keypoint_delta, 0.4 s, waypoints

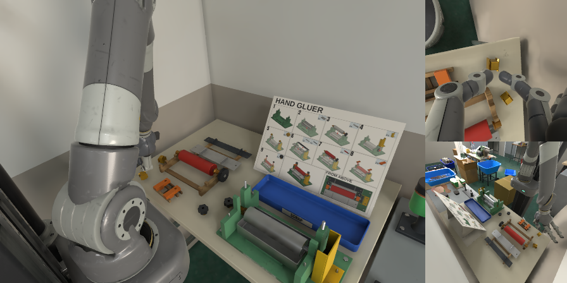R -340 582 766, -31 93 21, -52 -35 78, 9, tips 0 -17 176, 30 125 157, 0 15 178, -30 123 159. Base. Camera 1518, -6 55 83, 99 10 0

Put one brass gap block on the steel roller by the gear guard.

R491550505513509480487491520t500488500i500500500m500513500r500502498
